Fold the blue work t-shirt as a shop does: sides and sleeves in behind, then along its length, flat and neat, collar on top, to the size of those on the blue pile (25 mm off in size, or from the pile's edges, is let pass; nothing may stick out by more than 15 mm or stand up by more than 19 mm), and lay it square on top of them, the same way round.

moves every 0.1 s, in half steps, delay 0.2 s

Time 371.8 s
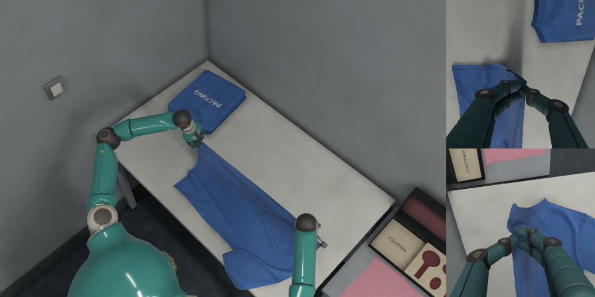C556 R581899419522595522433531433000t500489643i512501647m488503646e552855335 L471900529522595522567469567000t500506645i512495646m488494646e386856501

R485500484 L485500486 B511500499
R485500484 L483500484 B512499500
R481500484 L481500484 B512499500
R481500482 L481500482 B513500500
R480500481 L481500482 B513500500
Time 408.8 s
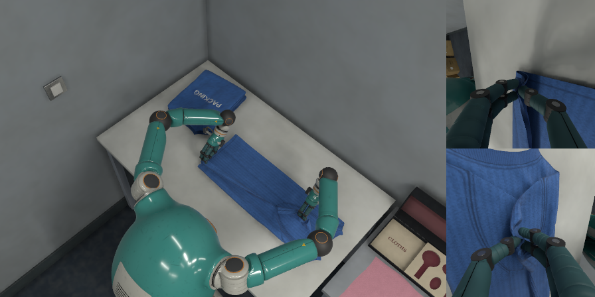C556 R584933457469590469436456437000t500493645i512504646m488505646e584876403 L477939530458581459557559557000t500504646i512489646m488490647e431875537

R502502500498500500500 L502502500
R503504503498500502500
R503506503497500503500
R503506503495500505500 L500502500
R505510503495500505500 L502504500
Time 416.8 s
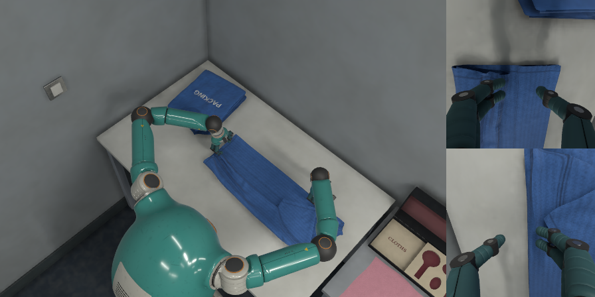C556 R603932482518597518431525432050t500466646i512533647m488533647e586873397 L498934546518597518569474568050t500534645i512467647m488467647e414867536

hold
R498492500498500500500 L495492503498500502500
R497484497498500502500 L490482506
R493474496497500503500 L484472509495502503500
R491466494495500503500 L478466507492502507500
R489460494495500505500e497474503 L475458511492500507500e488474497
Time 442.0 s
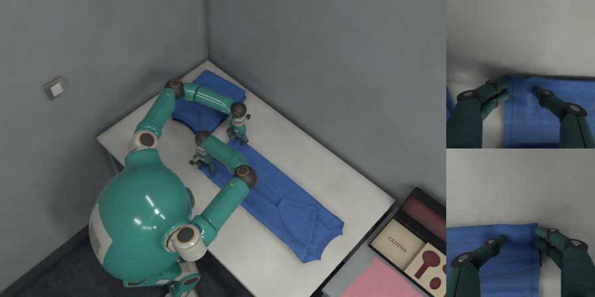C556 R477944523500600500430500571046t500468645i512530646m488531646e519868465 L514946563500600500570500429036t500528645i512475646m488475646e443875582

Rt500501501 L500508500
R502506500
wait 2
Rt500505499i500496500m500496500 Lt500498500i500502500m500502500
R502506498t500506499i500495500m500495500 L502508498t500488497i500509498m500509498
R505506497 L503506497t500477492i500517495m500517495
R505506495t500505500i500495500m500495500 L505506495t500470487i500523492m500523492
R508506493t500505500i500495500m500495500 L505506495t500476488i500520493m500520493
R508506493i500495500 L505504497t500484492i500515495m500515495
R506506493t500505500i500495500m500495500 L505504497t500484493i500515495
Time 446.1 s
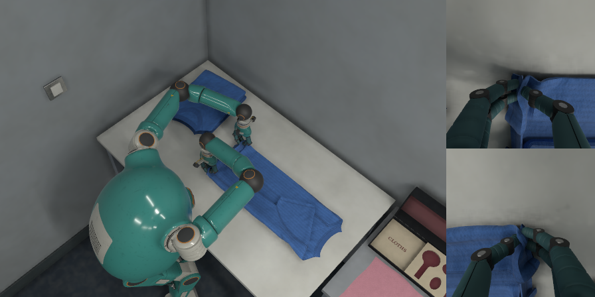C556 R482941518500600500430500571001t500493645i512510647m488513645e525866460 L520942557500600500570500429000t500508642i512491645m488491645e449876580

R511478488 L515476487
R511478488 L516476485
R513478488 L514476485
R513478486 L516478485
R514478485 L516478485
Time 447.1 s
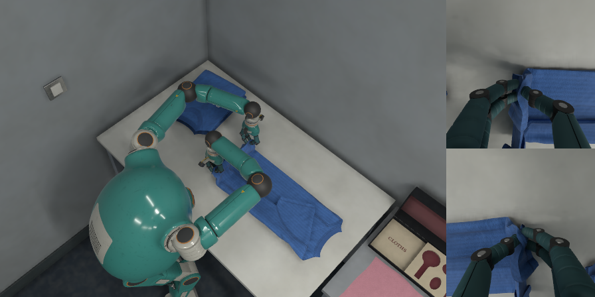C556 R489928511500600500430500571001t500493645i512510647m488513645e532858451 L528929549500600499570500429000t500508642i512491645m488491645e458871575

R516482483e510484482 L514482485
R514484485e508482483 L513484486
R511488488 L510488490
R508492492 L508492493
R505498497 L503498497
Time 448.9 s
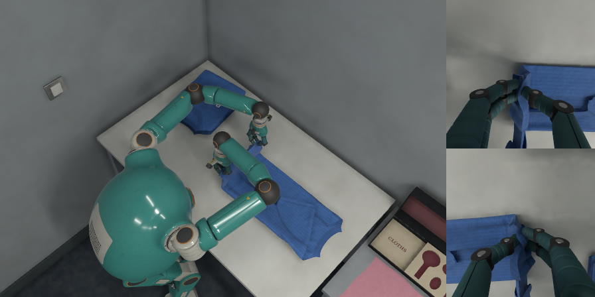C556 R497918502500600500430500571001t500493645i512510647m488513645e538851440 L536919541500600499571500429000t500508642i512491645m488491645e468867568

R521474478 L521472480
R521474480 L519472480
R519472480 L519472478
R519472480 L519472478
R521472480 L519472478502502498500
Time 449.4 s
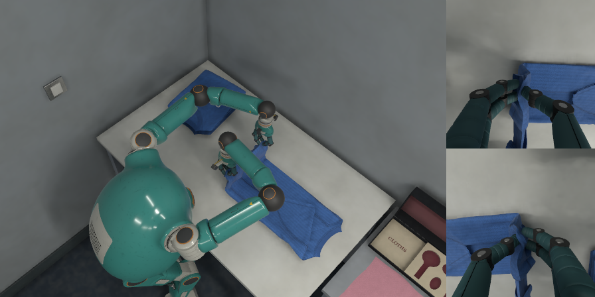C556 R503910496500600500430500571001t500493645i512510647m488513645e541848432 L542911535500600499571500429000t500508642i512491645m488491645e474863563

R521472480 L521472480
R521472480 L521472480500500500500
R521472480e502482474 L521474480
R521472480 L519474480
R519474480 L519472480
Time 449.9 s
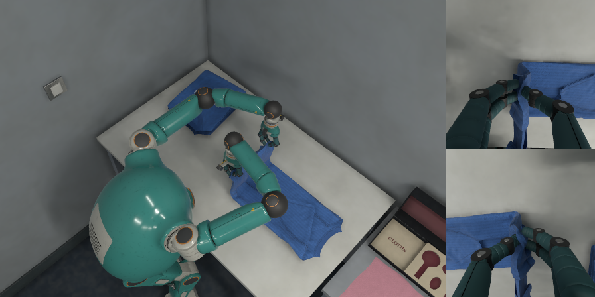C556 R509902491500600500430500571001t500493645i512510647m488513645e543845424 L547904529500600500570500429000t500508642i512491645m488491645e479859556

R519472480 L521470480
R521472480 L521472480
R521472480 L519474478
R521472480 L519472478
R521472480 L519472480
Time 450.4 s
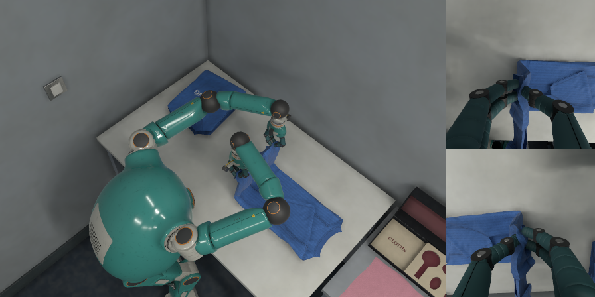C556 R514894485500600500430500571001t500493645i512510647m488513645e544841417 L553896524500600500570500429000t500508642i512491645m488491645e485855547

R521472478 L519472480
R521474480 L521474480
R521474480 L521474480
R518476481 L516476481
R514478485 L514478483502500498500
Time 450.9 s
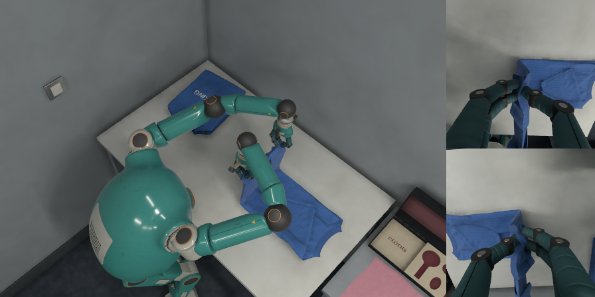C556 R520887479500600500430500571001t500493645i512510647m488513645e544839409 L559888518500600500570500429000t500508642i512491645m488491645e489850536

R511484488e496490489 L511484488
R508488493e496490491 L508488492
R505494497
hold
hold
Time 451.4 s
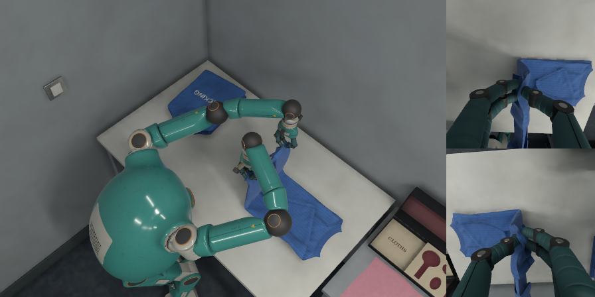C556 R524882476500600500430500571001t500493645i512510647m488513645e543837405 L562883514501600501570500429000t500508642i512491645m488491645e492847526

hold
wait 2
R498500502
R497500503 L499500504 B501499500
R495500505500498500500 L497500505 B501497499
R495500505 L494500507 B501496499
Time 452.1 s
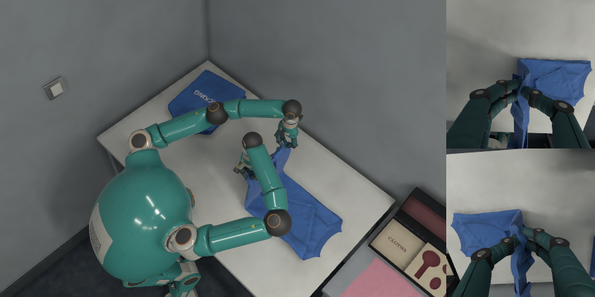C556 R524881475500600500430500571001t500493645i512510647m488513645e543837405 L563883514501600501570500429000t500508642i512491645m488491645e492847525

R492500507 L490500506 B502496499
R490500510 L490500510 B502495499
R489500512 L489502514 B503494499
R487500512 L487500514498498502500 B503492499
R487500514 L485498513 B503491498
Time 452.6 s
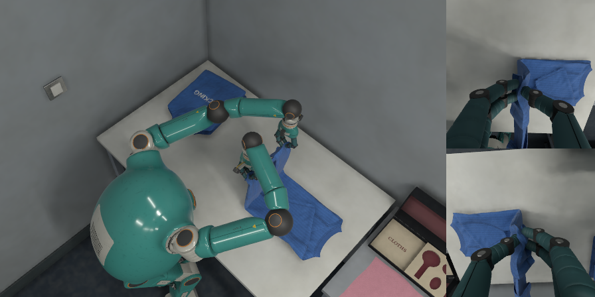C556 R523881476500600500429500571001t500493645i512510647m488513645e545837405 L562883514501600501570500428000t500508642i512491645m488491645e493847528

R484500515 L484500515 B504491498
R482498517500498500500 L482500517 B505491498
R482500519 L481500520 B505490498
R482500519 L479500522500498500500 B504488498
R477500520 L477500520 B505487498
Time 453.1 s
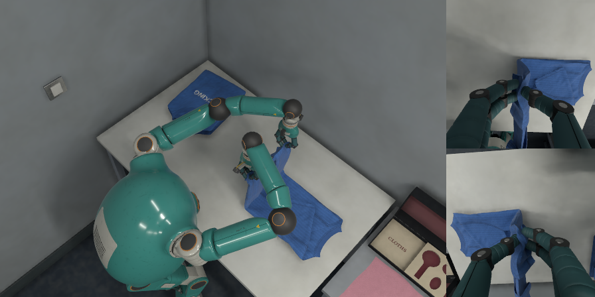C556 R524881476500600500429500571001t500493645i512510647m488513645e547836406 L563883514500600500570500429000t500508642i512491645m488491645e494848532

R477500520 L475498521 B505487497
R479500522500498498500e491490523 L476500525 B505487497
R476500524e488488526 L476500525 B506487497
R474500525500498500500e488490528 L474498525500498500500 B506486498
R474502525e489496530 L474502527 B506485497
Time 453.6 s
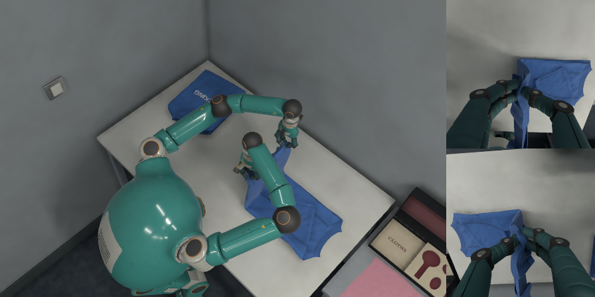C556 R524881475500600500429500571001t500493645i512510647m488513645e551835407 L562883514500600500570500429000t500508642i512491645m488491645e496848537

R474498523 L474500525 B506485497
R474498525 L472500525 B507485497
R474500527500498500500 L471500529500498502500 B507485497
R474500527 L473500531 B506485497
R474500525 L471500529500498500500 B506485497
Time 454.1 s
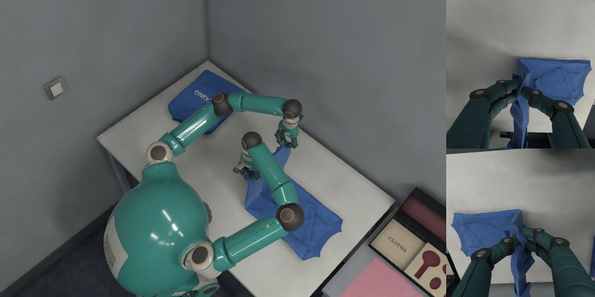C556 R524881476500600500430500571001t500493645i512510647m488513645e554833408 L562883514500600500570500428000t500508642i512491645m488491645e497849539

R472500525 L470498526 B506484497
R472500525502498500500 L472500527 B507484497
R474500525 L474500527 B507485497
R474500525500498500500 L474500527500498500500 B506485497
R474500525e477490530 L472500527 B506485497
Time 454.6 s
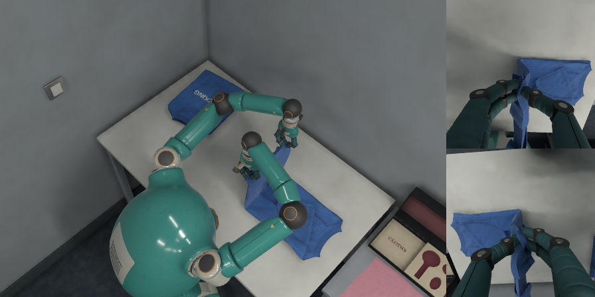C556 R523881475500600500429500571001t500493645i512510647m488513645e557833409 L562883514500600500570500429000t500508642i512491645m488491645e498850541

R474500523 L472500525 B506486497
R476500524 L476500525 B506486497
R476500524500498500500 L476500525 B506487497
R477498522 L476500524500498500500 B505487498
R477500520 L477500522 B505488498
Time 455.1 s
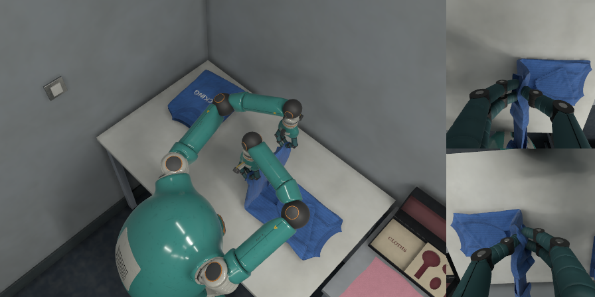C556 R524882475500600500430500571001t500493645i512510647m488513645e558831410 L563883514500600500570500429000t500508642i512491645m488491645e498851541

R479500520 L477500520 B505488498
R482500519 L481500520 B505489497
R484500517500498500500 L484500519 B504490498
R484500515 L482498517500498500500 B504491498
R482500515 L482498517 B503491498
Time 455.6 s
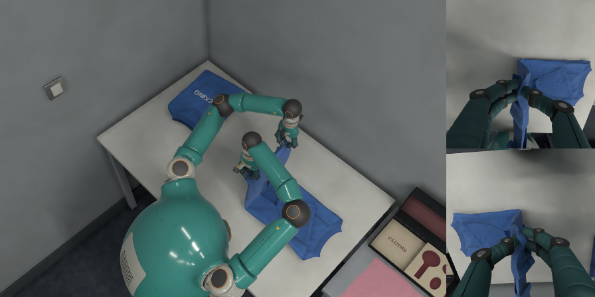C556 R524881475500600500430500571001t500493645i512510647m488513645e558831410 L563883514500600500570500429000t500508642i512491645m488491645e498851540

R487500514 L487500514 B503492498
R490500510 L487502512 B503493499
R490500510 L490500510 B503494499
R490500510 L492500508 B502495499
R492498507 L492500507 B501497499
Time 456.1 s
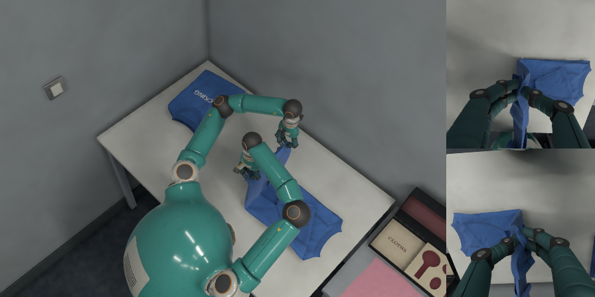C556 R524881475500600500429500571001t500493645i512510647m488513645e558832410 L563883514501600501570500429000t500508642i512491645m488491645e498852539

R495498503 L495500505 B501498500
R497500503 L497500505 B501498500
L499500504
R500500500
R496500501 L496498501 B500499500
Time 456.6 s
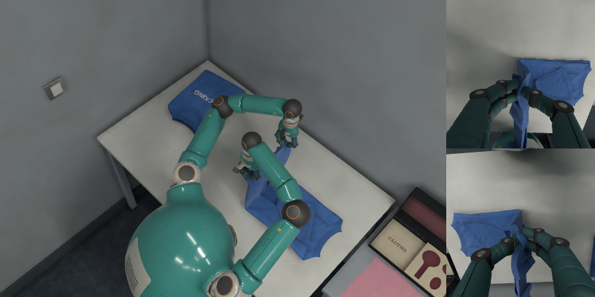C556 R524881475500600500430500571001t500493645i512510647m488513645e558832410 L562883514501600500570500429000t500508642i512491645m488491645e498852538

R495500505 L495500503e494492501 B501498500
R495500505e491492502 L495500505 B501497499
R495500505500498500500e491492504 L494500507 B502496499
R492498507 L492500507500498500500 B502496499
R492500508 L490502508 B502495499
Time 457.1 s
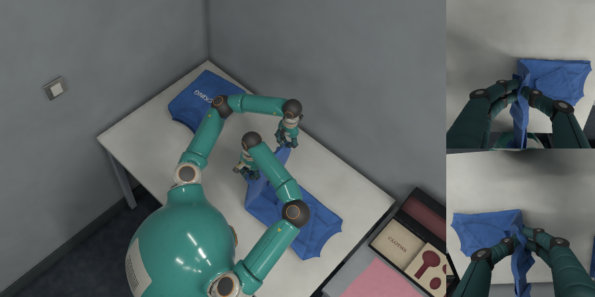C556 R523882476500600500430500571001t500493645i512510647m488513645e558831410 L562883514500600500570500428000t500508642i512491645m488491645e497851538

R490500510 L489500512 B502494499
R488500510 L487498512 B503493499
R487500512 L487500512 B503493498
R489500514 L487500514 B503493498
R487500514 L484500515 B504492499
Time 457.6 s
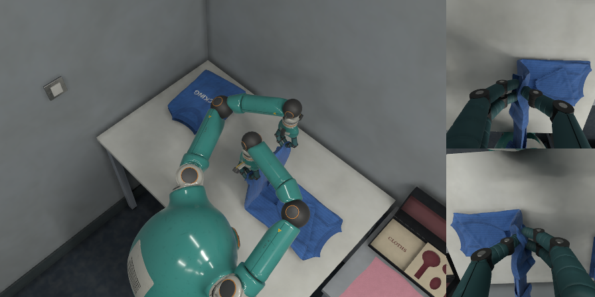C556 R523881475500600500429500571001t500493645i512510647m488513645e558831410 L562883514500600501570500429000t500508642i512491645m488491645e497850537

R484500515 L484500517 B504491499
R484500515500498500500 L484500515500498500500 B504491498
R484500515 L482498515 B504491498
R482500517 L482500519 B504491498
R482500517 L484500519 B504490498
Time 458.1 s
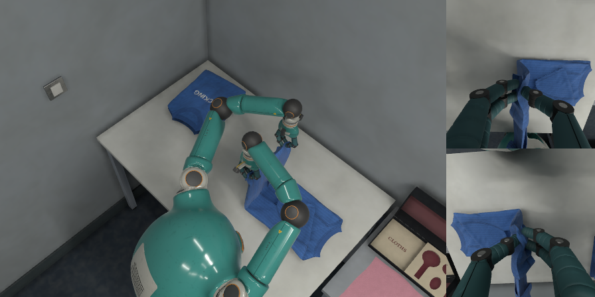C556 R524881476500600499429500571001t500493645i512510647m488513645e557832410 L562883514500600501570500429000t500508642i512491645m488491645e496851535

R482498517 L484500517 B504490498
R484498515502498500500 L482500517 B504490498
R484500515 L482500519500498500500 B504490498
R482500517 L482500519 B504491498
R482500515 L482500515 B504491498
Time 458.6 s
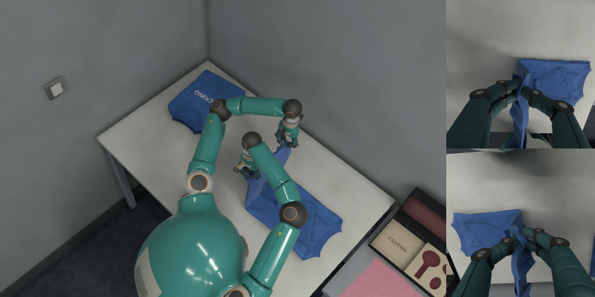C556 R524881476500600500429500571001t500493645i512510647m488513645e556832409 L563883514501600501570500428000t500508642i512491645m488491645e495851533

R484500515 L482500517 B504491498
R487500514 L484500515 B503491498
R487500514500498498500 L487500514 B503492499
R485500513 L485500513 B503492499
R487500514e478496507 L487500514500498500500 B503493499
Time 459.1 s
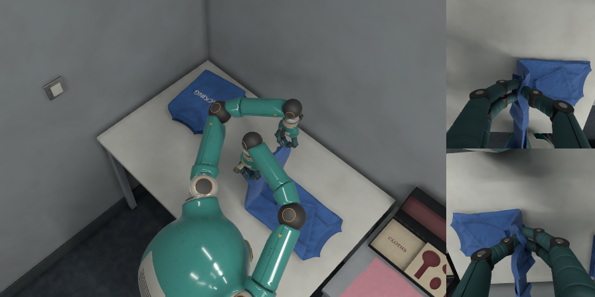C556 R524881475500600500430500571001t500493645i512510647m488513645e555833408 L563883514501600501570500429000t500508642i512491645m488491645e495851530

R489500512 L489500512 B503494498
R490498510 L490498510 B503494498
R490500508 L490498510 B502495499
R492500507 L492500508 B502495500
R492500507 L492500507 B501496500
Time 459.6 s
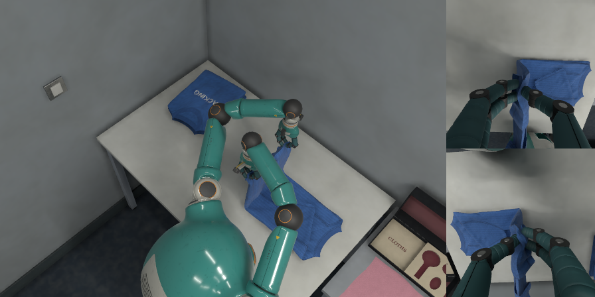C556 R524881476501600500429500571001t500493645i512510647m488513645e552833407 L563883514501600501570500429000t500508642i512491645m488491645e494851527

R495500505 L495500505 B501497499
L497500503
R498500502 L497500503 B501499500
hold
L500500500
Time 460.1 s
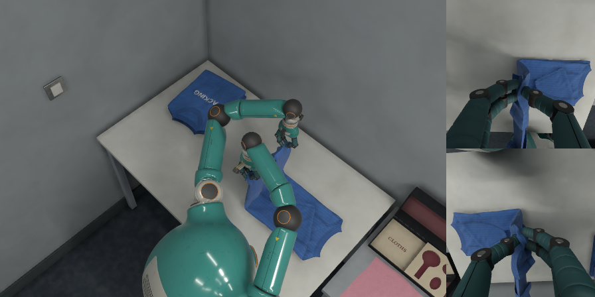C556 R524881475501600500430500571001t500493645i512510647m488513645e551834407 L563883514500600501570500429000t500508642i512491645m488491645e494851526

hold
hold
hold
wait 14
R503502497 L503502497
R508506492 L508506493
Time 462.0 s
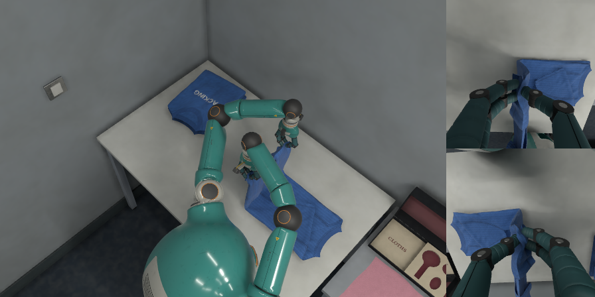C556 R524881475501600500429500571001t500493645i512510647m488513645e551834407 L562883514500600501570500429000t500508642i512491645m488491645e494851526

R515512489502500502500 L515512489502500502500
R518516485503500503500 L520514484503500503500
R523518480503500503500 L523516480503500503500
R523518478503500505500 L523518478503500503500
R523520478 L525520479503500503500
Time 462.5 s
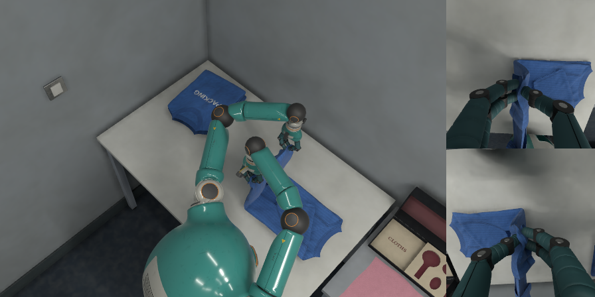C556 R527884473499600502429498571001t500493645i512510647m488513645e557834405 L566886511499600502570502429000t500508642i512491645m488491645e497852526

R525520479502500502500 L525522479503500503500
R525522479503500505500 L523522478503500505500
R523522478503500505500 L523522478
R523522478503500503500e534504475 L525520479502500502500e529498490
R523520478503500503500 L525520479503500503500e527488488
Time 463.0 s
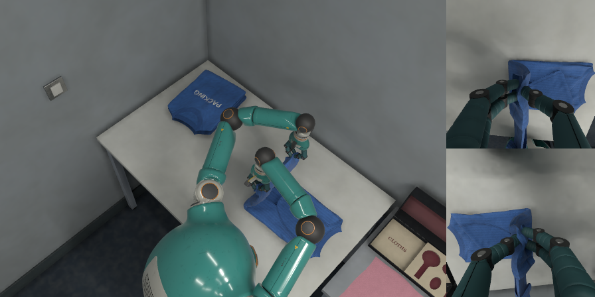C556 R534890467495600505430493571001t500493645i512510647m488513645e569837398 L572891505495600505570507429000t500508642i512490645m488491645e507854524

R523520478 L523520478503500503500
R523522478501500504500 L523522478503500503500
R523524478503500505500 L523524480503500503500
R523522478503500503500 L523522480503500503500
R521522478503500503500 L523522478503500503500
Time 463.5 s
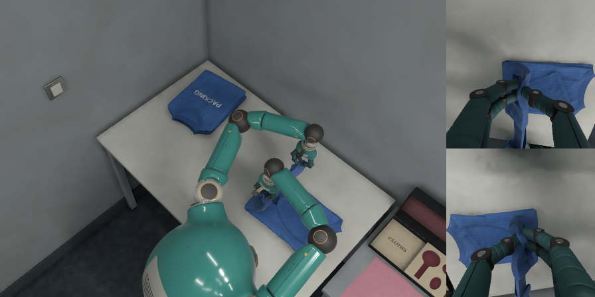C556 R540896461492599507430489571001t500493644i512510647m488513645e579840391 L579897499493599508570511429000t500508642i512490645m488491645e515854521

R521522478503500505500 L521522478503498503500e528498484
R523522478 L521522478503500503500e528494484
R523522478503500503500 L523522478503500503500e528498484
R521524480503500503500 L523524480503500503500
R521524478503500505500 L521522478503500503500
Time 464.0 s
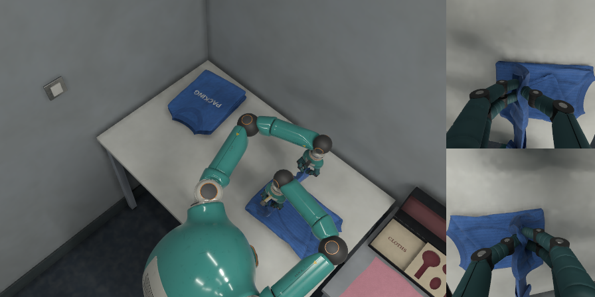C556 R546902455489599511430485570001t500493644i512510647m488513645e587844384 L585904494489599511569515430000t500508642i512491645m488491645e523854517

R521524478505500505500 L519524478505500505500
R521524478505500505500 L521524480505500505500
R519524478505500505500 L521524478507500506500e537502473
R519524480507500506500 L521524478507500506500e533488470
R521524480507500508500 L521522478505500505500
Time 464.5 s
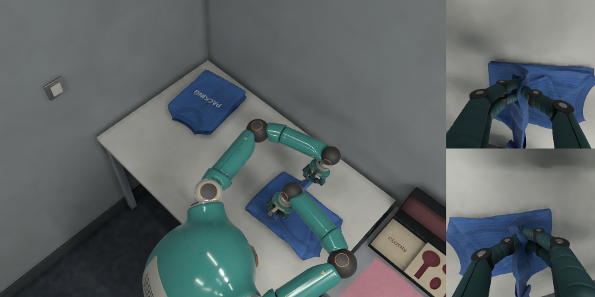C556 R552909449485598515431479569001t500493644i512510647m488513645e595850375 L591910488485598515569521431000t500508642i512490645m488491645e532857512

R521524478507500508500 L521524480505500505500
R521526478507500506500 L521528480507500506500
R521526480505500505500e516518463 L521524478507500506500
R519526480505500505500 L521524478507500506500
R519526478505500505500 L521526480507500506500e530502464
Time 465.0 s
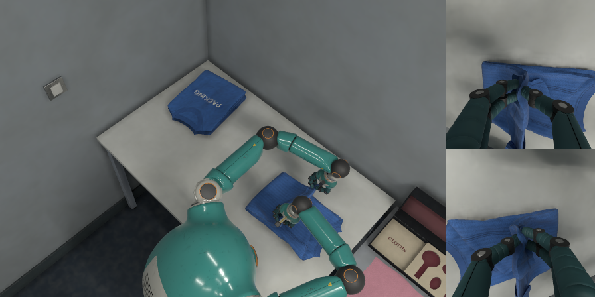C556 R558916444479595522433470568001t500493644i512510647m488513645e601857364 L597917482479595521567530432000t500508642i512491645m488491645e542857504

R521524480507500508500 L521526480505500505500e529494461
R519526480507500508500 L521524480505500505500
R519526480507500506500 L519526480507500506500
R519526480505500505500 L519528480507500506500
R518524481505500505500 L516524483505500505500
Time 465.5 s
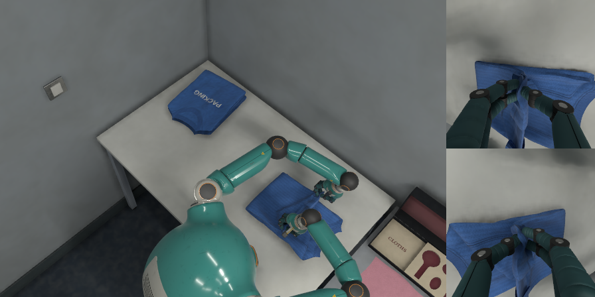C556 R563923438473593527435462566001t500493644i512510647m488513645e605863354 L602924477474593527565537434000t500508642i512491645m488491645e550859494

R516522485505500505500 L516520485505500505500
R511516488503500503500 L513516488
R508510492502500502500 L508512492502500500500
L503506497502500500500
hold
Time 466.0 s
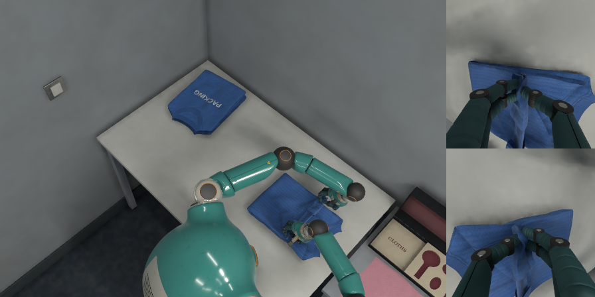C556 R567929434470590531437457564001t500494644i512510647m488513645e606869345 L606930473470590531564543436000t500508642i512490645m488490645e557864484

hold
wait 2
R500502498502500500500 L502500498
R503504497503500503500 L502502498502500502500
R505508495503500503500 L505506495503500505500
R506510493503500503500 L506508493505500505500
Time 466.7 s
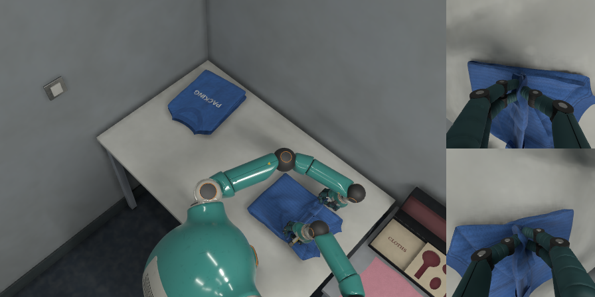C556 R567929434469590531437456564001t500494644i512510647m488513645e606870344 L607930472470590531563544436000t500508642i512490645m488490645e557865483

R508510492505500505500 L508510492505500505500
R508510492507500508500 L508512492507500506500
R508512492507500506500 L508512492507500506500
R508514492507500506500i500474486 L508512492507500506500
R510512492507500506500 L510512492507500506500
